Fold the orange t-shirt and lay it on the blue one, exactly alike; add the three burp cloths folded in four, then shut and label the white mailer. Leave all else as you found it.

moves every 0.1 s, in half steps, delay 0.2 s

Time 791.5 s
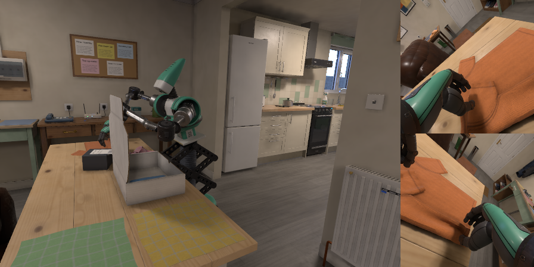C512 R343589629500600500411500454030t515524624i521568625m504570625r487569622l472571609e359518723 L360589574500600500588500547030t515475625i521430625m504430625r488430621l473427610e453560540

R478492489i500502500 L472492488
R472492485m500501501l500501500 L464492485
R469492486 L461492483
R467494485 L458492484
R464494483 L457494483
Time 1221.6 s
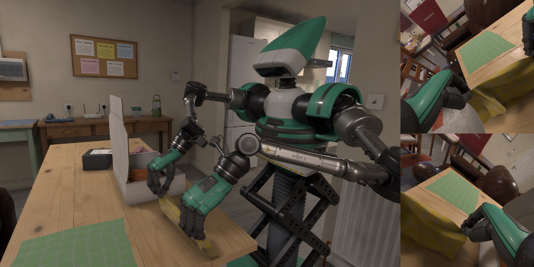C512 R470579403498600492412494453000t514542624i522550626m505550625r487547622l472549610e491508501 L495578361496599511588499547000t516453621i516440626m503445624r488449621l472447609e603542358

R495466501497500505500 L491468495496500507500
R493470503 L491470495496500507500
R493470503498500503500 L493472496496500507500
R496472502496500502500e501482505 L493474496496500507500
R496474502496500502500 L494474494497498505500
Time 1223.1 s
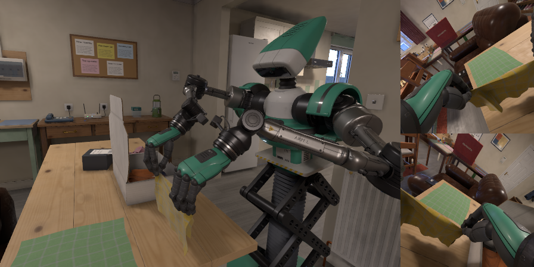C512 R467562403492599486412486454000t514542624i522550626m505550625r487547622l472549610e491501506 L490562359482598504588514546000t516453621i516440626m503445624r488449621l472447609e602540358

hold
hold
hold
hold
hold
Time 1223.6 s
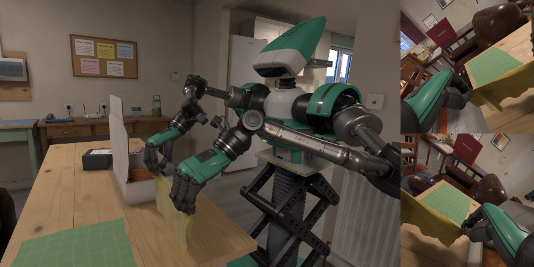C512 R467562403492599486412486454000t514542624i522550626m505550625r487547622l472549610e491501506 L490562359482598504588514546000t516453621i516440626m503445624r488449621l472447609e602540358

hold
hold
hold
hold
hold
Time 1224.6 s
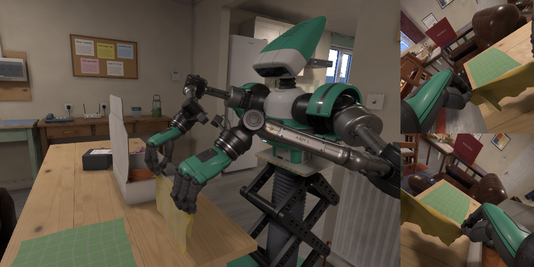C512 R468562405493599486412487454000t514542624i522550626m505550625r487547622l472549610e490501507 L491562360482598507588513546000t516453621i516440626m503445624r488449621l472447609e603540358

R529496534503500495500 L530496532521502504500
R531498533503500495500e499488525 L532498531521502504500e543486495
R533498530503500495500e500486519 L538500530520502502500
R538498526504500493500 L540500527518502501500
R541502525504500493500 L542504523513500498500
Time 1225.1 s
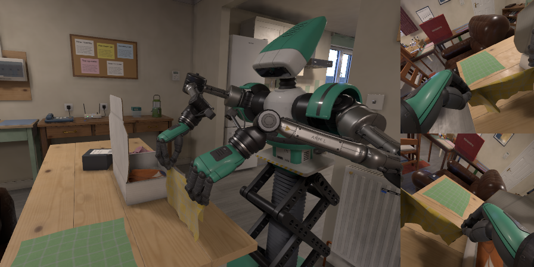C512 R475561413497599488412491454000t514542624i522550626m505550625r487547622l472549610e489498514 L498560369478595524588508547000t516453621i516440626m503445624r488449621l472447609e611538357

R540506522503500495500 L540508522507500497500
R537510520503500495500 L539510521505500496500
R535510519503500495500 L537510520503500495500
R532510517503500495500 L532512517503500495500
R526510516503500495500e501496503 L527510514503500495500
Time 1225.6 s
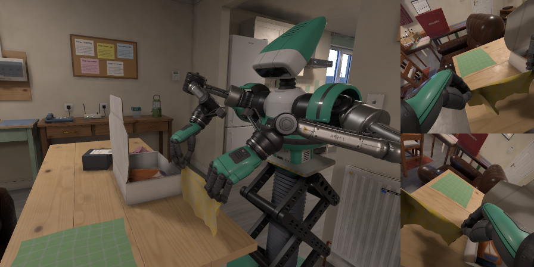C512 R486562419502600491411497454000t514542624i522550626m505550625r487547622l472549610e489497518 L509562375480593531588503547000t516452621i516440626m503445624r488449621l472447609e623533356

R514506508 L516506508
hold
R502502501
hold
hold
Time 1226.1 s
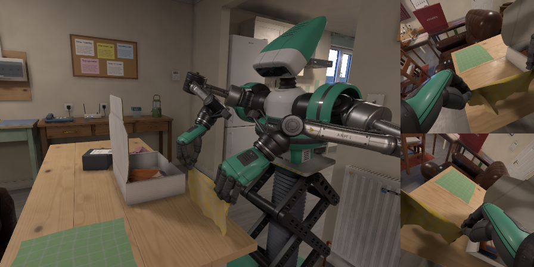C512 R490564422505600492411500454000t514542624i522550626m505550625r487547622l472549610e489497519 L514564378482593533588500547000t516452621i516440626m503445624r488449621l472447609e628530357

hold
hold
hold
hold
hold
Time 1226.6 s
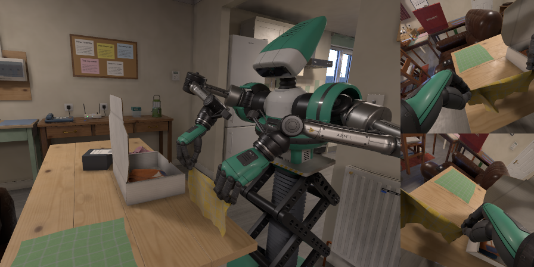C512 R491564422505600492411501454000t514542624i522550626m505550625r487547622l472549610e489497519 L514564378483593533588500547000t516452621i516440626m503445624r488449621l472447609e627530357

hold
hold
hold
hold
hold
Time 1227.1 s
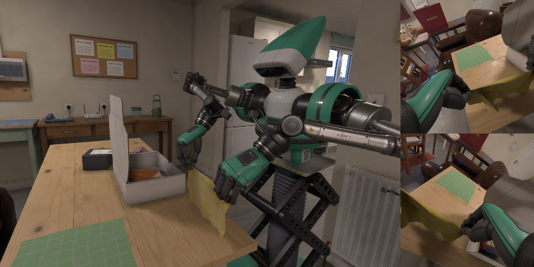C512 R491564422505600492411501454000t514542624i522550626m505550625r487547622l472549610e489497519 L514564378483593533588500547000t516452621i516440626m503445624r488449621l472447609e627530357

hold
hold
hold
hold
hold
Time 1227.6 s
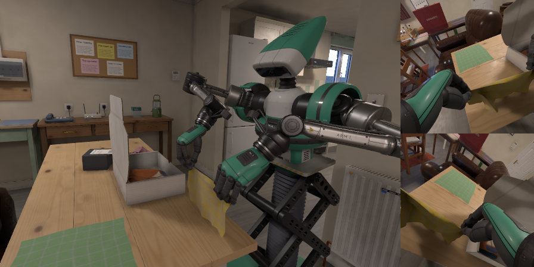C512 R491564422505600492411501454000t514542624i522550626m505550625r487547622l472549610e489497519 L514564378483593533588500547000t516452621i516440626m503445624r488449621l472447609e627530357

hold
hold
hold
hold
hold
hold
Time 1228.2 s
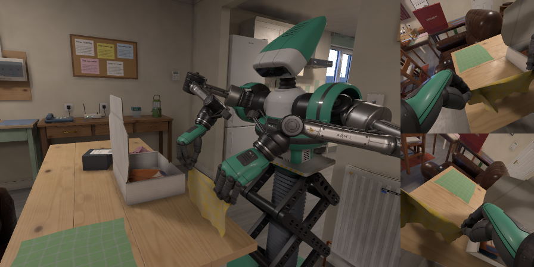C512 R491564422505600492411501454000t514542624i522550626m505550625r487547622l472549610e489497519 L514564378483593533588500547000t516452621i516440626m503445624r488449621l472447609e627530357

hold
R500506500 L499506502496502495500
R500514500501498498500 L498512503489502491500
R500520500 L498518503486502489500
R498522499504500498500 L498520503486500489500
R498524499504500498500 L496524502488500488500
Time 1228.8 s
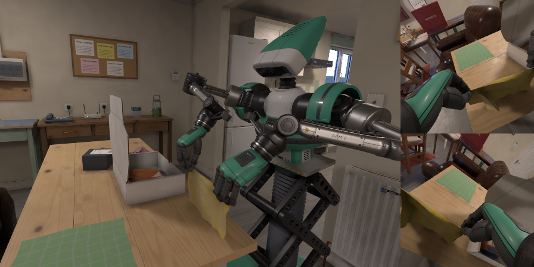C512 R491566422505600493412501453000t514542624i522550626m505550625r487547622l472549610e489498519 L514566378487595528589499546000t516452621i516440626m503445624r488449621l472447609e625532357

R495528497502500497500 L494526499492502490500
R487532494501500494500 L487532494498502492500
R480534490501500494500 L480536490501500494500
R475534487503500495500e499512486 L475534487503500495500
R473534486503500495500 L473534486503500495500
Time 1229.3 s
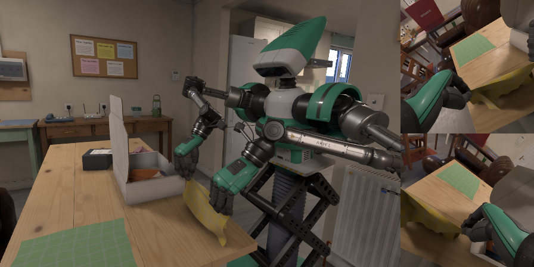C512 R489574421509599495412506453000t514542624i522550626m505550625r487547622l472549610e488502517 L512574377496598521589494546000t516452621i516440626m503445624r488449621l472447609e619537357

R472532485503500495500 L473532483503500495500
R472530485503500495500 L473530483502500497500
R470528484502500497500 L470528484500498496500t504475486
R470528484502500497500 L470528484500498496500
R470526484502500497500 L470526484502500497500
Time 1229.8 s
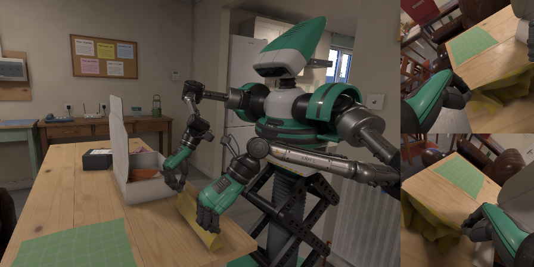C512 R481583417515599499412512453000t514542624i522550626m505550625r487547622l472549610e488507512 L504583373501597524588488545000t516452621i516440626m503445625r488449621l472447609e610543358

R473524483502500497500 L472526485502500497500
R472522485 L473522486502500497500i504524490
R473522486499500497500 L474520484
R475518487e504510481 L474518484501500498500
R475514487 L475516487
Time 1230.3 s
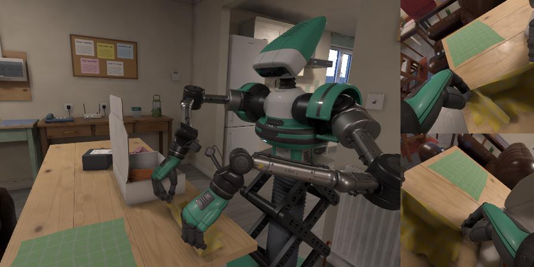C512 R473590413518598500413516453000t514542624i522550626m505550625r487547622l472549610e488513507 L496590369505596526588483545000t516452621i516440626m503444625r488449621l472447609e601547361

R477510488 L477510488
R480510490 L480508490
R490504494 L490504494
hold
hold
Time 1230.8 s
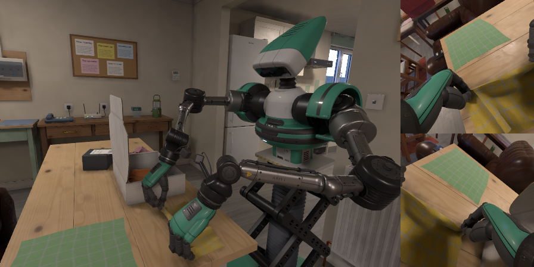C512 R467594410519598500413517453000t514542624i522550626m505550625r487547622l472549610e489516503 L490594366506596527587482545000t516452621i516440626m503444625r488449621l472447609e594549363

hold
Ri496477489 L500500500m501509496
R498500499t504524488i497486494m500497497r500505501l499505500 L498500499t502486492i504518493m501504497r499496501l500496501
R497498498t502501497i499506500m499509499r500510500l499512501 L497498498t500506501i505503498m501494500r500492500l499491501
R497498498501500498500t502484500i500516500m499517500r500519500l499520501 L497496498t499521503i504493499m501488500r500482501l499485500
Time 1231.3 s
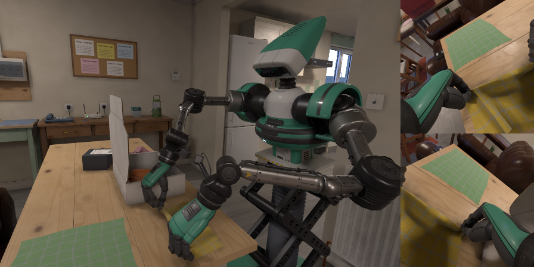C512 R467594409519598500413516453000t514542624i522550626m505550625r487547622l472549610e490516503 L490594366505596527587483545000t516452621i516440626m503444625r488449621l472447609e594549363

R496496500t504481501i503517500m500516500r500515500l500515500 L497496498t497524504i502491500m501487501r500485500l500489500
R497494498t502480502i502516499m500513501r501509500l501507499 L497494498t498521503i501490501r500491500l501493499
R497492498t500492501i500507500m500505501r500506500l501505499 L497494498t499509501m500497500r500496499l501494500
R497492498i500501500r500504500 L497492498t500502500i500499500r500499500
R498490499t500501500 L497490501t500499500r500499500
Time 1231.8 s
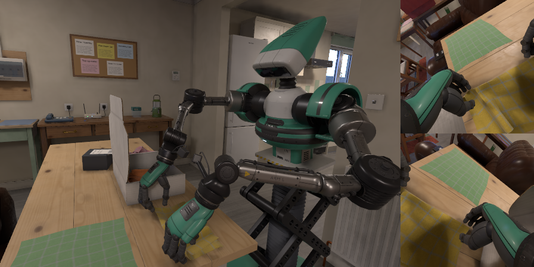C512 R466593409519598501413517454030t516524624i522569625m504569625r488565622l472568610e490516502 L489593365505596527587483545030t515476624i521431626m504430625r488432622l472433609e593549363

R500486500 L499486502
R502478501t500501500 L502478501t500499500
R503470502 L504468500
R507460504 L507458504e503480490
R510456506 L509456505
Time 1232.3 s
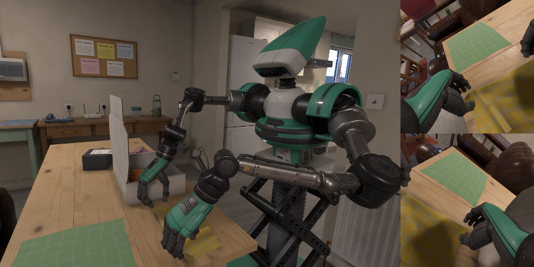C512 R466589409519598500413517454030t515524624i521569626m504569626r487569622l472571610e490515502 L489589365505596527587483545030t515476624i521431626m504431625r488431622l472429610e592548363

R507470504 L507472504
L503490502
R500498500
hold
Rt500498500i500502500m500502500r500503500l500502500 L500498500t500503500i500497500m500497500r500497500l500497500
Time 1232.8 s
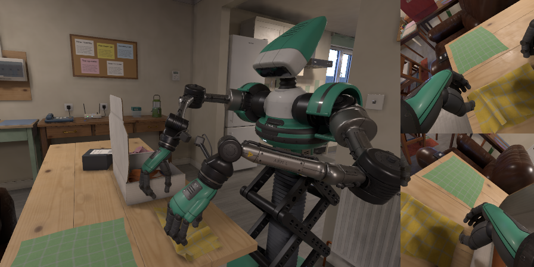C512 R467582410519598500413517454029t515525624i521569626m504569626r487569622l472571610e489511505 L490582366505596527587483545030t515476624i521431626m504431625r488431622l472429610e593545361

R505496503501494503500t500492500i500508500m500508500r500508500l500508500 L499496502497506501500t500509500i500492500m500491500r500491500l500491500
R511494505500488504500t500487500i500513500m500513500r500512500l500513500 L497494501496514502500t500514500i500486500m500486500r500488500l501489500
R513494506500484504500t500488500i500512500m500512500r500512500l501510500 L497492501496516502500r500488500l500489499
R513494506500482504500l500506500e497488512 L497492501495518501500r500493500
R516492505501480503500l500503500 L497492501493520503500
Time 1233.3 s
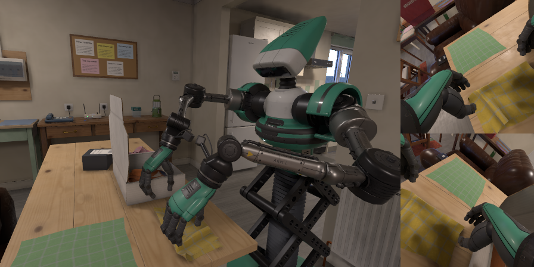C512 R468581410517599502416515449048t515516624i521578626m504579626r487578622l472581610e489511506 L490581366506597524590484540050t515485624i521421626m504420625r488421622l473419610e593545361

R517492506501480503500 L497494501493520503500
R517492506500480504500t500499500 L497492501493520503500
R519494507500478504500 L496494502493522503500
R519494504500478504500 L496494502493524503500
R520494502499476506500 L496494502493524503500
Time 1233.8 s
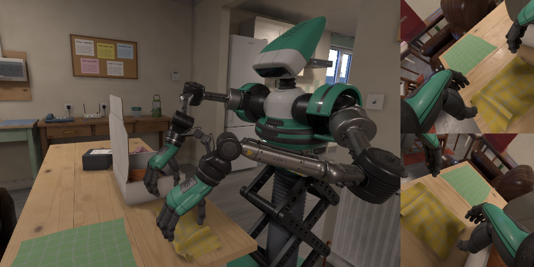C512 R473579412512599505426512434058t515510624i521583626m504583626r487584622l472586610e488509509 L489579366508598517597488523058t515490624i521417626m504417625r488416622l472414609e592544361

R520496502499476506500 L497494505493524503500
R519496504500474504500 L497496505493526503500
R520496502501474505500e499496509 L497496505493526503500
R522498502500474507500e500492507 L497496505493526503500
R521498501499472506500e499494509 L497496505492528505500
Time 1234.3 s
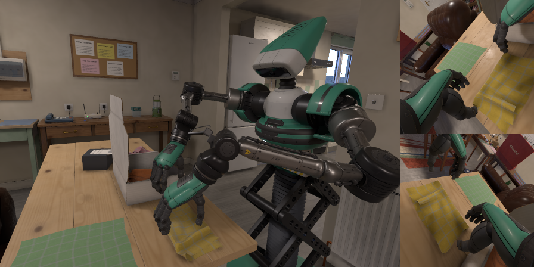C512 R477578413506600506443508418058t515510624i521583626m504583626r487584622l472586610e488508513 L488578366508599509600492500058t515490624i521417626m504417625r488416622l472414609e591544361

R518498501500472504500 L499498506492528505500
R518498501501472505500 L498498508492528502500
R520498498499472506500 L496498507493528503500
R520500498499472506500 L497500510494528506500
R518500497497472505500 L497502512493530508500
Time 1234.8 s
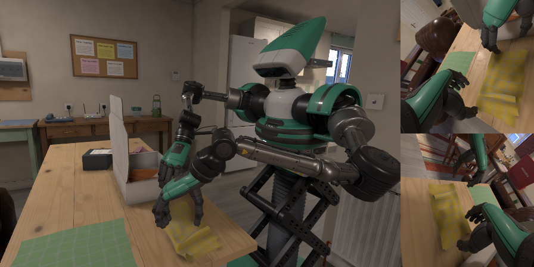C512 R483578413497600507466506406058t515510624i521583626m504583626r487584622l472586610e487507515 L487578368506600500596494474058t515490624i521417626m504417625r488416622l472414609e589543362

R518502494496470507500 L496502514495530509500
R519504493496470507500 L495502516495528509500
R520506491497472505500 L495504520496528507500
R521506489497472505500e501502494 L494506522496528507500
R522506487497472505500 L493508524496528507500
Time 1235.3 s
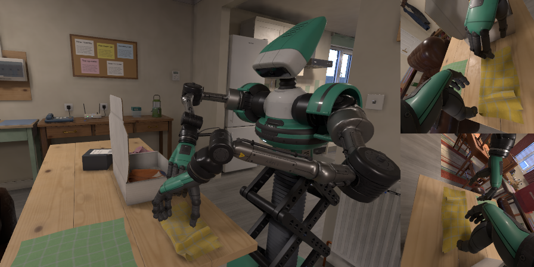C512 R487578411490599503491502400058t515510624i521583626m504583626r487584622l472586610e487509516 L486578371498600494587498451058t515490624i521417626m504417625r488416622l472414609e588545363

R520508486496474507500 L493508524495526509500
R521512485497474505500 L493512524494526506500
R519510484497474505500 L492510525494526506500
R517510484497474505500 L492510525496526507500
R517512484497476505500 L493512524496524507500
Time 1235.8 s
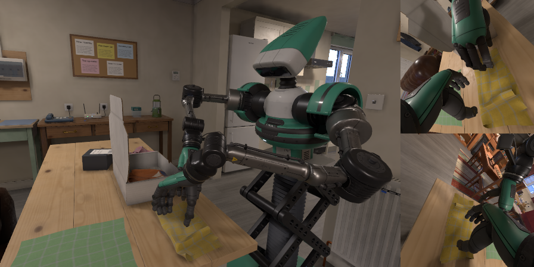C512 R493581407484599496519499402058t515510624i521583626m504583626r487584622l472586610e487512514 L483581377489599490570501428058t515490624i521417626m504417625r488416622l472414609e585546365

R517512484497478505500 L493512524496522507500
R517514484498480503500 L493514524497520505500
R517520480498482503500 L492520525498518503500
R516530477498486503500 L491528527499514502500e489506507
R511534481499490502500e506518478 L495534520499510502500
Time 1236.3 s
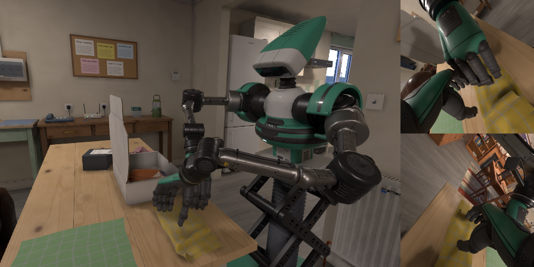C512 R497584402481598490539498408058t515510624i521583626m504583626r487584622l472586610e488517510 L481585384481598490553502415058t515490624i521417626m504417625r488416622l472414609e582548367

R508534491499492502500e505516484 L497534512499508502500
R502532497e502516492 L499532506
R502530501e502516497 L501530503
R500518500e501510498 L500518500
R500504500e501502498
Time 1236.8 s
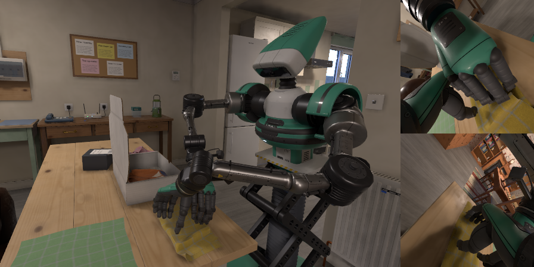C512 R499593398480597488546498411058t515510624i521583626m504583626r487584622l472586610e489522505 L479593388479597491546501411058t515490624i521417626m504417625r488416622l472414609e580551369

hold
hold
hold
R500502500 L500500500
R500504500 L500504500
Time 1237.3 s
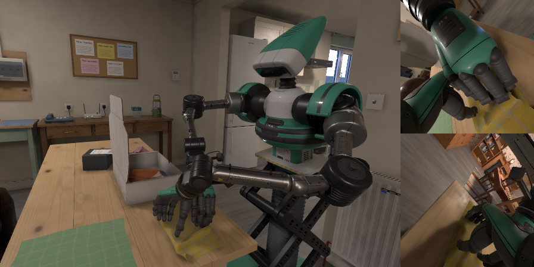C512 R499595398480597488546498411058t515510624i521583626m504583626r487584622l472586610e489523505 L479595388479597491546501411058t515490624i521417626m504417625r488416622l472414609e580552370

R500506500 L500506500
R498508499 L498508499
R498508499 L498508499
R498508499 L498508499
R498508499 L500508500
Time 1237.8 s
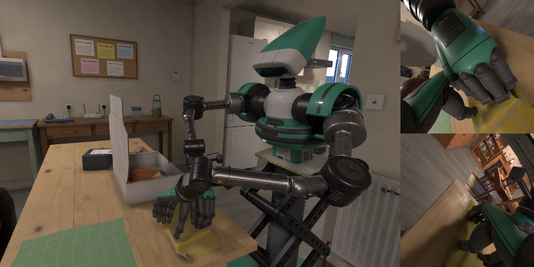C512 R499597398481597488546498411058t515510624i521583626m504583626r487584622l472586610e489524504 L479597388479597491546501411058t515490624i521417626m504417625r488416622l472414609e580552370

L498508499
R497510501
L499510497
Rt500501500i500501500
Ri500501499
Li500498500
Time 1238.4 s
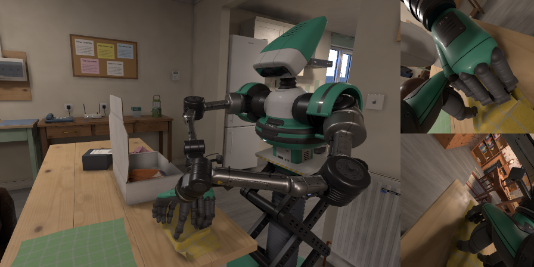C512 R499597398481597487546497411058t515510624i521583626m504583626r487584622l472586610e490525504 L479597388479597491546502411058t515490624i521418625m504417625r488416622l472414609e580552370

R497508498
Ri500501500
Li501498500
R497508501 Lt500501501
Rt500505500i500495501m500495500r500496500l500497500 Lt500495500i500504500m500504500r500504500l500506500
Ri500494501r500495500 Li500505500m500505500r500505500l500507500
Rt500505500m500495499l500497499 Lr500505500l500507500
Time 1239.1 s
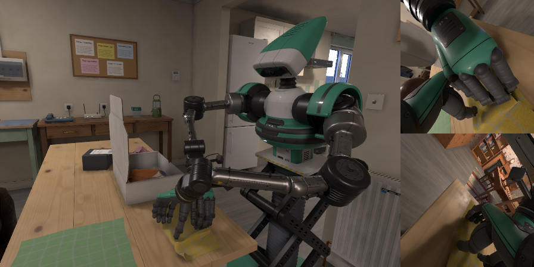C512 R499597398480597488546498411058t515510624i521584625m504583626r487584622l472586610e490525504 L479597388479597491546502411057t515489625i521417625m504417625r488416622l472414609e580552370

Rt501505500m500494500r500495500l500497499 L499510497t500496500i500505500m500505500r500505500l500507500
Ri500495500m500495500r500495500l500497500 Lt500496500i500505500m500505500r500505500l500507500
R497510501t501504500m500495500r500495500l500494500 Li500505500m500505500r500505500l500506500
Rt501504500i500495500m500495500r500494500l500494500 L500512496t501496500i500505500m500505500r500505500l500506500
Rt501505500m500495500r500494500 Lt501496500m500505500r500505500l500505500
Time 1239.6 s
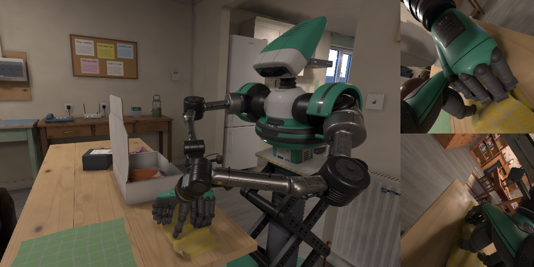C512 R499597398481597487546497411048t514515624i521581626m504574625r487576622l473580609e490525504 L479597388479597491546502411047t514485624i521420625m504425625r488424622l472426609e580552371

Ri500495500m500495500r500494500l500495500 Lt501495500i500505500m500505500r500505500l500505500
Rt501505500i501495500m500495500r500494500l500495500 Lm500505500r500505500l500505500
Rt501505500m500495500r500494500l500495500 Lt501495500i501505500m500505500r500505500l500505500
Ri501495500m500495500r500494500l500495500 L501510498t501494500m500505500r500506500l500505500
Rt501505500i500494500m500495500r500494500l500495500 Lm500505500r500506500l500505500
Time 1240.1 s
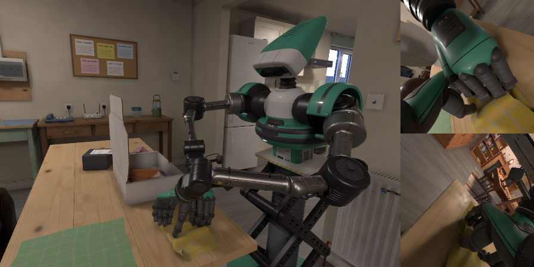C512 R499597398481597487546497411040t514519624i521579626m504567625r487567622l473572609e490525504 L479597388479597491546502411039t514482624i520422625m504432625r488432622l472434609e580552371

Rt501505500m500494500r500494500l500495500 L502512497t500494500i500505500m500505500r500506500l501504500
Rt501505500i500494500m500494500r500494500l500495500 Lt500494500m500505500r500506500l501505500
Rt501505500i500493500m500494500r500494500l500495500 Lt500493500i500505500m500505500r500506500l500504500
Rt501506500i501493500m500494500r500494500l500495500 Lt501493500i500505500m500505500r500506500l500504500
Rt501506500i501493499m500493499r500494499l500495500 Lt501493500m500505500r500506500l500504500
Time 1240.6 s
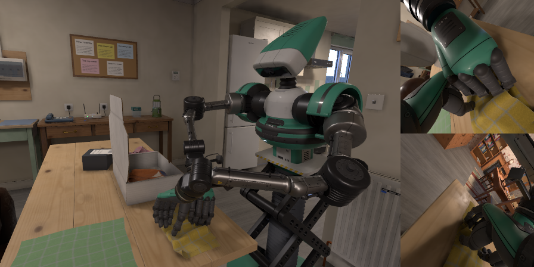C512 R499597398481597487546497411030t514523625i520575626m504560626r487558622l473564609e490525504 L479597388478597491546502411028t514475625i521425625m504439625r488441622l473441609e580552371

Rt500506500i501492499m500493499r500494499l500495500 Lt501493500i501506500m500505500r500506500l500504500
Rt500506499i500492499m500493499r500494500l500495500 Lt500493500m500505500r500506500l500504500
Rt500507500m500494500r500495500l500495500 Lt500492499i501506500m500505500r500506500l500505500
Rt501507500i500495500m500495500l500495500 Lt500493500i500507500m500505500
Ri500495500l500495500 L502512497t500493500m500505500
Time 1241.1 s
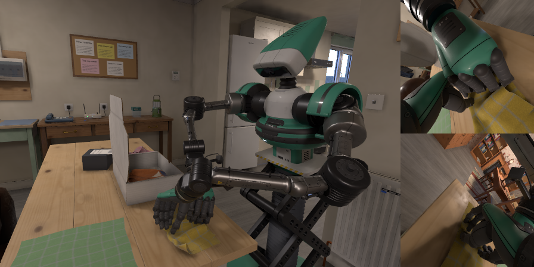C512 R499597398481597487546497411015t514530624i521567625m503551626r487549622l473557609e490525504 L478597388478597491546502411015t515467625i521428626m504447625r487450622l472447609e580552370

Rt501507499i500495500l500495500 Lt500494500i500508500m500505500
Rt501508499i500494500 Lt500492499i500508499
Rt501508499i500494500m501498499 Lt500493499i500509499
Rt501508499i500493499 Lt500493499i500510499
Rt500503499i501492499 Lt500494498i500506499m500502499r500498500l500498500
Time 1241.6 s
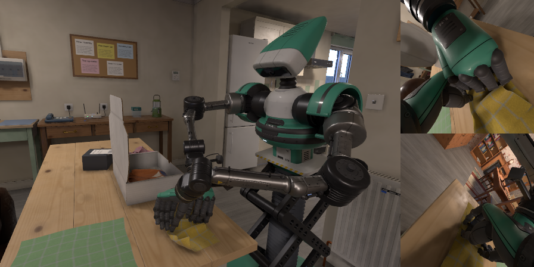C512 R499597397481597487546497411006t515535625i521563626m503548626r487547622l472550609e490525504 L478597388478597491546503411001t515459625i521433626m504453626r487453622l472451609e580552371

Ri501492499 Lt502480492i500513496m501506497l500499500
Lt504468483i500519492m501509494r500499500
Ri500492499 Lt504465479i500521491m501510493
Ri500492499
Ri500491499 Lt504469482i498521492m501506497
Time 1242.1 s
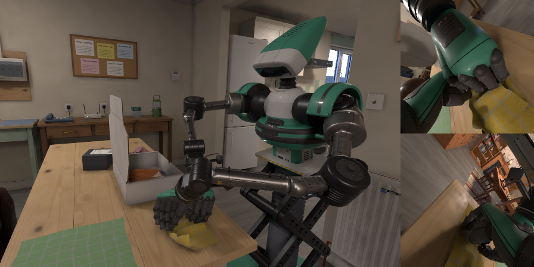C512 R499597397481597487546497411003t515535625i521558626m504548626r487547622l473549609e490525504 L478597388478597491546502411000t516452623i521438625m504455625r488451622l472450609e580552371

Ri500491498
Rt501507498i499493498m500497499 L501512498
Rt502522492i498487494m500493496
R498510503t504535484i498481491m501490494
Rt506540479i498478489m502488493 L499510497
R496510502i499480490
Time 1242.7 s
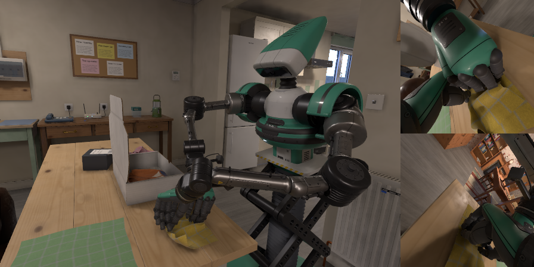C512 R499597398480597487546497411000t514536625i521551625m503548626r487547621l473549609e490525504 L479597388479597491546502411000t515448622i521436626m505461621r488452622l472450609e580552370

hold
hold
Rt506535481
L498512499
hold
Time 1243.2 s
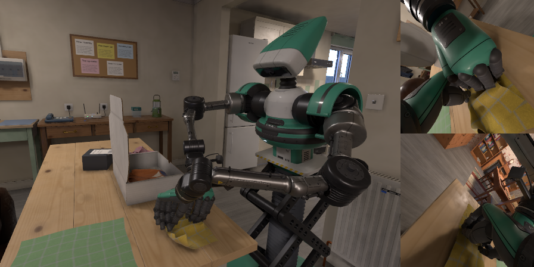C512 R499597398480597487546497411000t514543623i521550625m502548626r487547621l473549609e490525504 L479597388479597491546502411000t515448622i521435626m505461621r488452622l472450609e580552370

R499510502t506528484
L499510497
hold
R499512502
hold
L499512497
R499510502
hold
hold
R499512502 L499510497
hold
hold
R499510502
L499512497
hold
R499512502
L499510497
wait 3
R499506502 L499506497
R499500502 L499500497
R500492500 L499494497
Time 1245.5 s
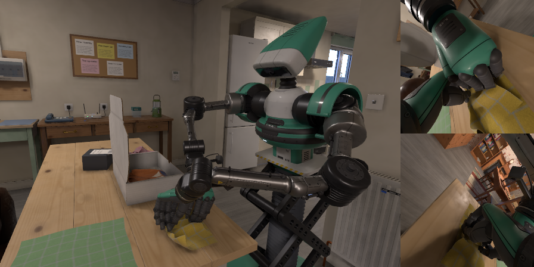C512 R499597398480597487546498411000t513547622i521549625m502548626r487547622l473549609e490525504 L479597388479597491546502411000t515448622i520435626m505461621r488452622l472450609e580552370

R502484501 L501486498
R502480501t505521489i498486493m503490494 L502480501t504479488i500520493m500500499
R502480501 L502480501t503487493i500515495m500498501
R502482501t505518491i498487494 L500482500t502491496i500513496m500497502
R502482501t503509496i496494497m503492496 L500484500
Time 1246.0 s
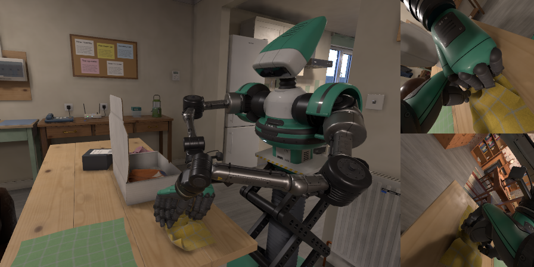C512 R499594398480597488546498411000t513549621i523547624m502549627r487547621l473549609e489523505 L479594388479597491547501411000t515447622i521435626m505461621r488452622l472450609e580551370

R502484501t502504498i497495498m503493497 L500486500
R502486501i500493497 L500488500
Rt503504498 L500492500
hold
hold
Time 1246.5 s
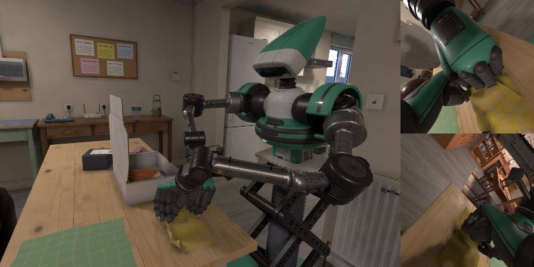C512 R499589398480597488546498411000t514552620i521548624m503550627r487547621l473549609e489521506 L479590388479597491547501411000t516448622i522435626m505459622r488452622l472450609e580550369

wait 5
R499486502t503502499i499496498m501494496r500502500l499501500 L502484497t500494497i498511497m500496501r500498500l500499501
R495472504t502491502i500505500m501504498r500508500l499506501 L502470492t500507501i499505498m499488503r500492500l498493501
R490470505501502498500t501478504i500516501m501512499r500518501l499517501 L501468491500498500500t499522502i499499499m499478503r499480502l499483501
R486478508501506498500t501473505i500518501m501515499r499519500l500520500 L502476489503494499500t499527502i499497499m499473505r500485500l501481500
R483484509500512496500t501468507m502514499r501514500l501514500e497482510 L503486488504488498500t498525502i499495500m500481503l502487499
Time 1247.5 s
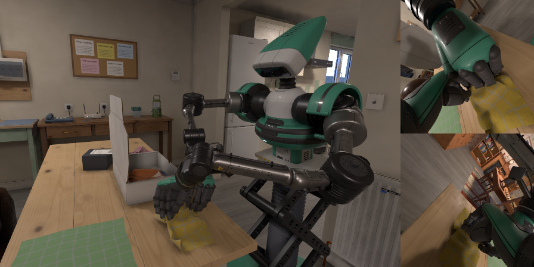C512 R498587398480597488546498411000t514552619i522549624m503551627r487549621l472551609e489520506 L479587387479597491546501411000t516448622i522435626m505459622r488450622l472448610e580549368

R483488509500518493500t501483502i499509500m501510499r501507500l501507499 L504490486504484498500t499512500m500491500r501495498l501494499
R482492510501520494500t500496500m500505499r501503500l501503499 L505492484505480496500t500503500i500499500
R480490514501522494500m499502500 L504492481505478496500r500497500l500499500
R479492515501524494500l500501500 L504492481503478495500
R476492516500524493500 L505492480503478495500
